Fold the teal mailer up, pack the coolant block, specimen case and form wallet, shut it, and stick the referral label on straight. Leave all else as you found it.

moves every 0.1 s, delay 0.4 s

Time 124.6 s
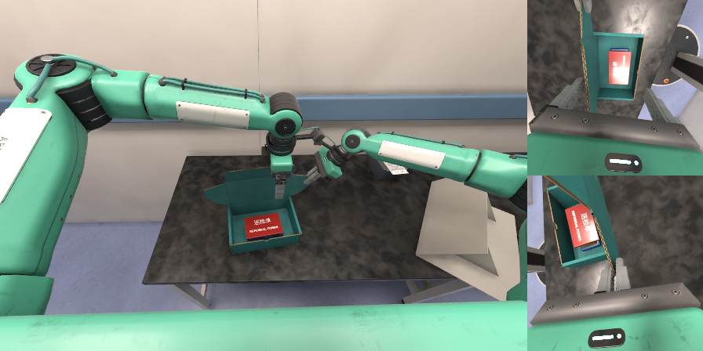C549 R541634365443582497494499600006e639569304 L515608342500600503502503400101e423536333 E499549

L503537505509501500500
L501535513509501500500
L500531515507501500500
L499523516506501500500
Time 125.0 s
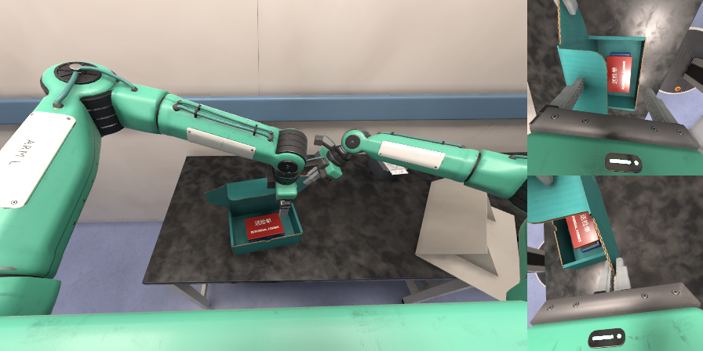C549 R541634365443582497494499600005e639569304 L518622338500599517503517401101e428540334 E499549

L499514511504500500500
L499506505
hold
hold
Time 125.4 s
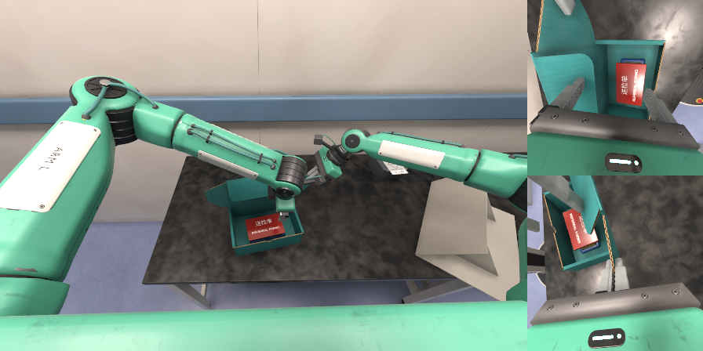C549 R541634366443582497495500600002e639569304 L518634343499595531502531405100e433546335 E499549

L495497495499499500460e496497500
L490493489498497500460e493494499
L483487479497493499460e486492498
L477483470496491499468e480491497
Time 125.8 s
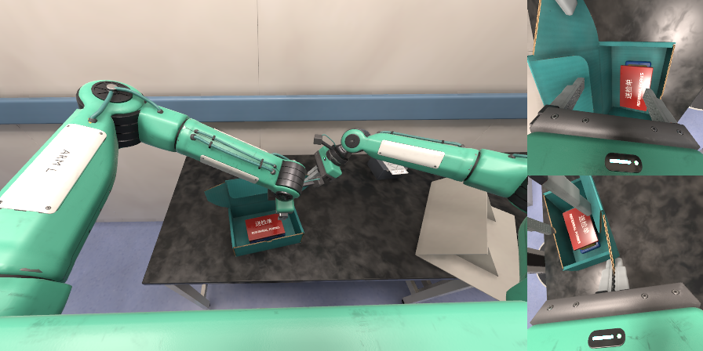C549 R541634366443582497496500600002e639569304 L518637345499594533502533406100e434548335 E499549

L471479468495490499500
L465481470495491497500
L455485480495494493500
L444490489494498489500
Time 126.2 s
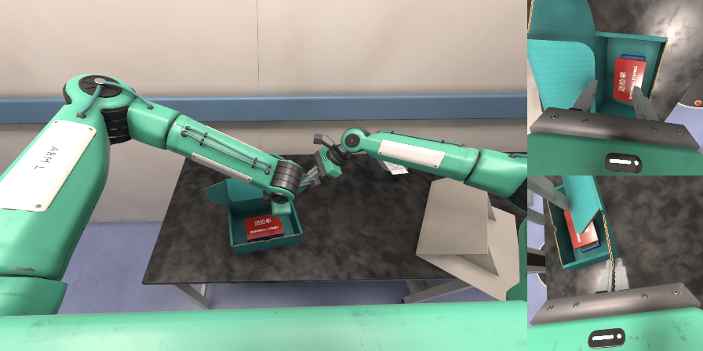C549 R541634365443582497495500600002e639569304 L513633339498595531509531405049e430545335 E499549

L437493496494501486500e403503458
L435494498495502485500e402504444
L436493498495502485500e409508432
L437494498495501485500e420511423
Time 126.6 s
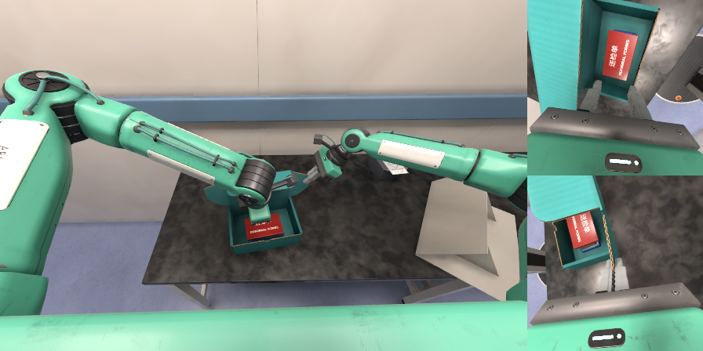C549 R540634365443582497495500600002e638569305 L497626329502597523521523405045e413542331 E499549

L438495499495501485500
L443495503495502486500
R500499499 L461498518497501487500
L481502534500501488500
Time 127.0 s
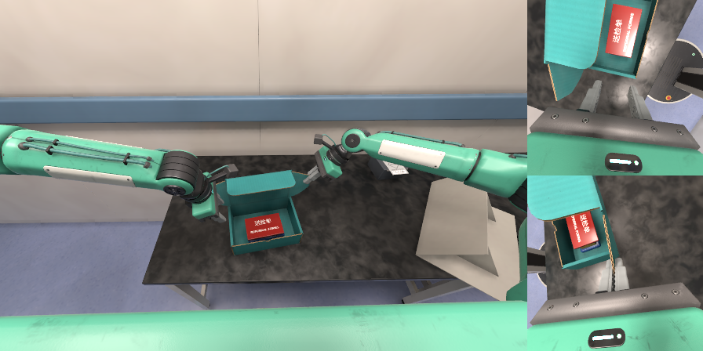C549 R541634365443582497495500600002e639569304 L470623328524596515522510403045e373544308 E499549

L497505546501501490500e504505511
L505507550502500490500e512507523
L510511541502500492500e513509526
L512516528502500495500
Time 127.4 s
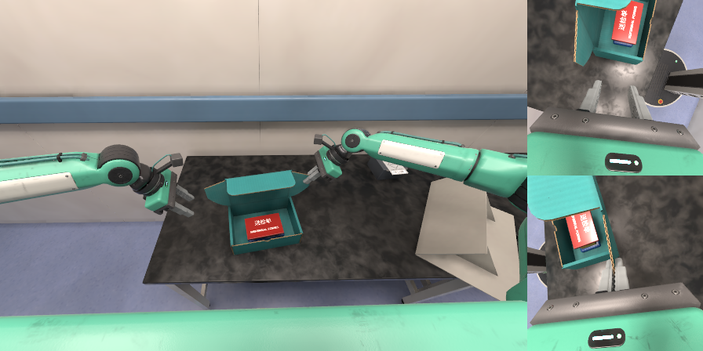C549 R541634366443582497495500600002e640569305 L450622334544589510521501402045e351550279 E499549

L515518516
L516522506
L513516501
L508510500
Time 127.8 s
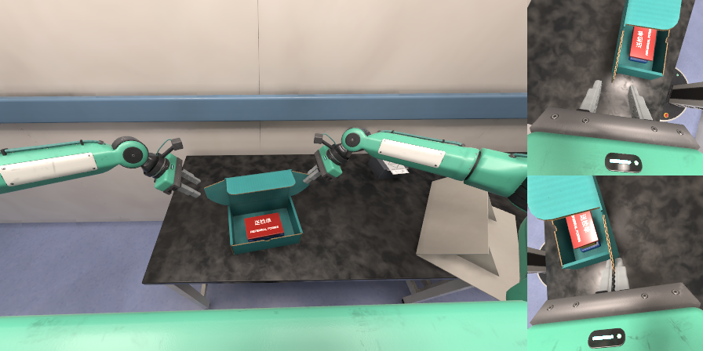C549 R541634365443582497495501600002e639569304 L451627352555583511520499402045e354553285 E499549

L503505499
hold
hold
hold
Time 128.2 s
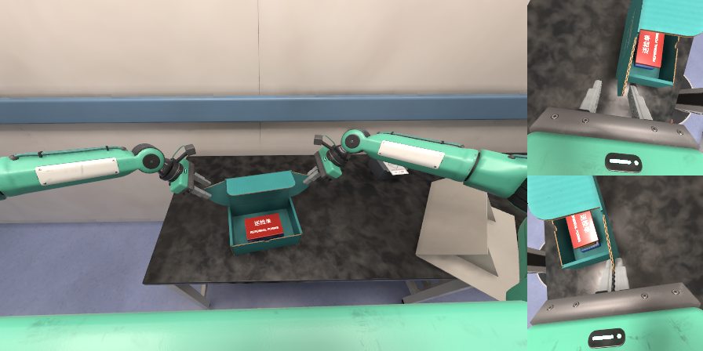C549 R541634365443582497495500600002e639569304 L457635356556582512520500402045e359557292 E499549

hold
hold
L502499499
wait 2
L500499499
hold
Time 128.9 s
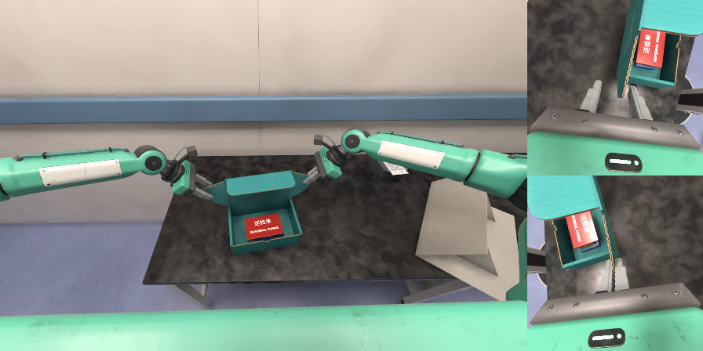C549 R541634365443582497495501600002e639569304 L457636356556582512521500402045e359558293 E499549

hold
R500499500 L500499500 B499499501
R499499501 L499499502 B498497502
R498499502 L498499504 B496495503
R498499503500501500500 L498499506500501500500 B494494504
R498499504501502500500 L498499507 B493492506
R497499504 L497499508500501500500 B492490507
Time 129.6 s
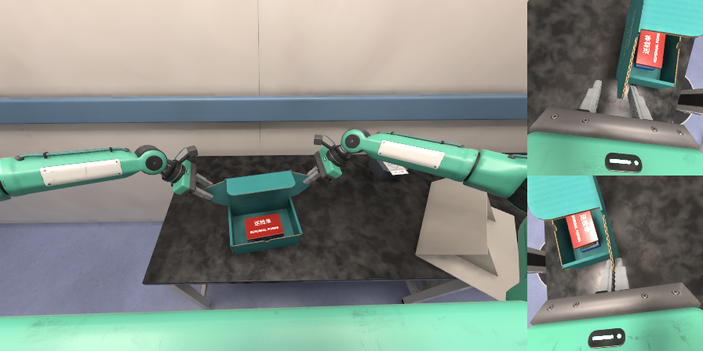C549 R541634365443582497495501600002e639569304 L458636356556582512521500402045e360558294 E499549

R497499506500501500500 L496499510500502500500e504499506 B492489507
R497499506500502500500 L497499511 B491489507
R497499507500502500500 L496499512500501500500 B490488508
R496499507500502500500 L496499511500502500500 B490488509
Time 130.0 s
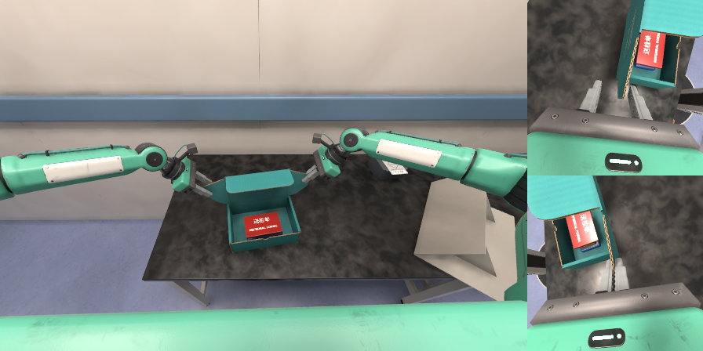C549 R540634367443582498496500600002e638569305 L457636359556582511520500402045e360559294 E499549

R496499506500502500500 L496499510 B490488508
R496499506500502500500 L497499511501501500500 B491489507
R497499506 L497499510500501500500 B492490507
R498499505500501500500 L497499508500501500500 B493491507
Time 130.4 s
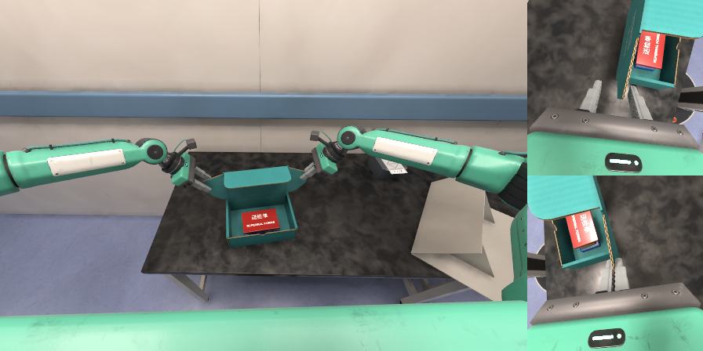C549 R539634370443582499498500600002e636569307 L455635364556582510518500402045e362558296 E499549

R498499504 L497499507500501500500 B494493505
R498499502501501500500 L498499504 B495494504
R499499501 L499499503
R499499500500501500500 B499498501
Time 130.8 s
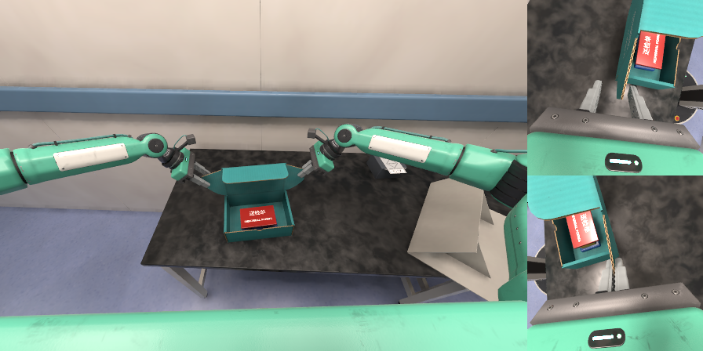C549 R537634374443582500501501600002e634570310 L453635369557582509515500401045e363560299 E499549

hold
hold
hold
L500499499500500500460
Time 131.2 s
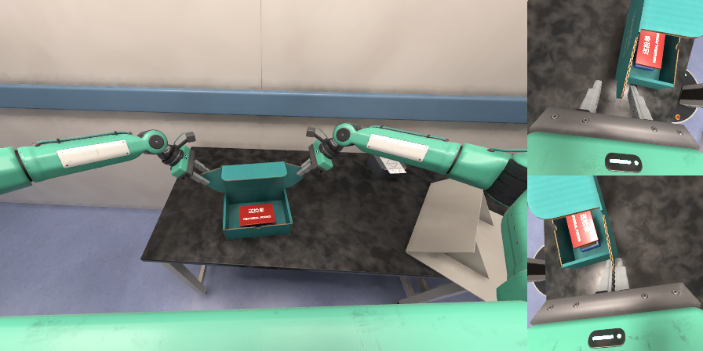C549 R536634375442582501501500600002e633570310 L452635372557582508514500401045e364560299 E499549

L500499499500500500460
L500499499500500500469
hold
L500499499
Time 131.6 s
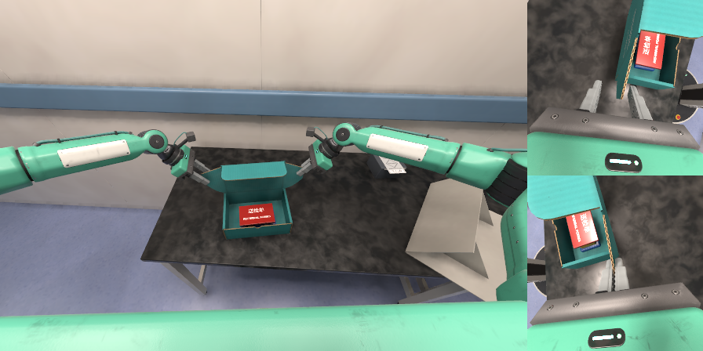C549 R536634375442582501502500600002e633570310 L452635372557582508514500401045e364560299 E499549

hold
hold
hold
hold
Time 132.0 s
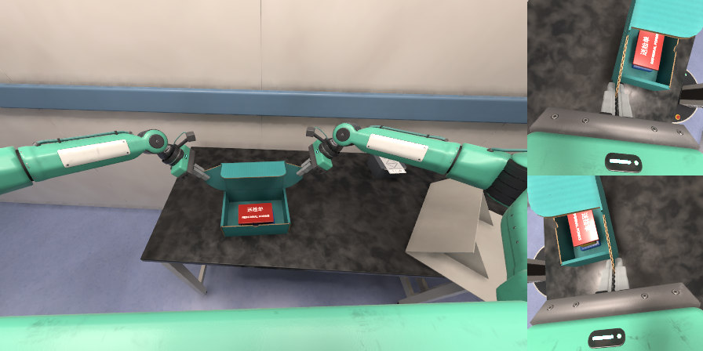C549 R536634375442582501502500600002e633570310 L453635372557582508514499401002e364560299 E499549

R501499499
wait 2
R499501494500514499504 L503499491501492500504
R497502488500528499500 L505500484501483501500
R496502484500532499500 L507500481500477501500
R494502485499529499500e507498494 L508500483499475500500
R493502487499528500500e501516495 L509500486499474500500
R492503488499528500500e498525496 L510500487500474500500e498509497
R491503488499528500500e493524501 L511500488500473500500e498527496
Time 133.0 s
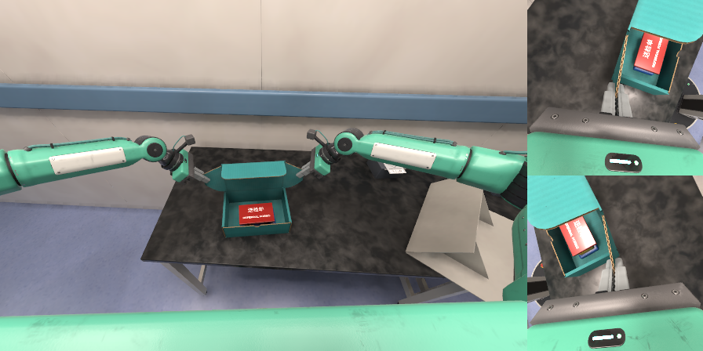C549 R536634372445582516528499596002e637568307 L453635368554582518530501405003e362558297 E499549

R488503489499530500500 L512501489499471499500e503529502
R486502490500533500500 L513501490500468499500
R485502491500535500500 L515500492500466499500
R484503492501535501500 L516499494500466499500
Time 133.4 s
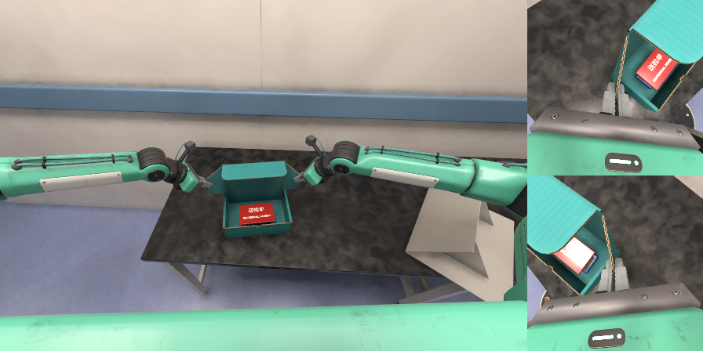C549 R533634367456582537564499577003e639572304 L456635363543582537564501423003e359556294 E499549

R484504492503534501500 L516500495501467500500
R485506491506531502500 L516500495502467500500e537520533
R491513486516520503500 L516500495504468499500
R498520481526509503500e491532489 L515502494508471499500
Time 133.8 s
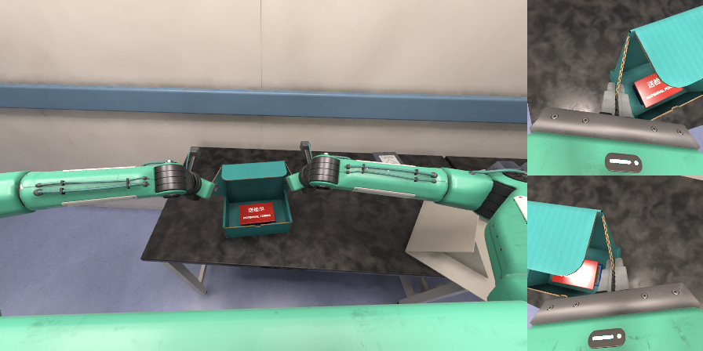C549 R528634364479582554593500537003e631581309 L461635359522582553592500461003e363567298 E499549

R503526478531503503500e499534481 L511508487517482499504
R503528480532500502504e498535479 L505514481527492500500
R502528483529499501500e497531480 L501520479531497501500
R502524487524498500500e496522485 L500522482530499502500
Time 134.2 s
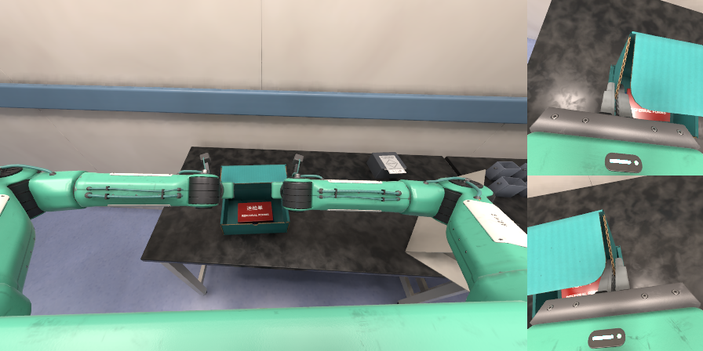C549 R523636359498570571600502501003e617593314 L468637357495579561600501507004e378577310 E499549

R502515493513499499500e497512492 L500520486526501503500
R502506497504500499500 L500517489522502503500e510527491
L500509493514502502500e505519492
L500503496505500501504
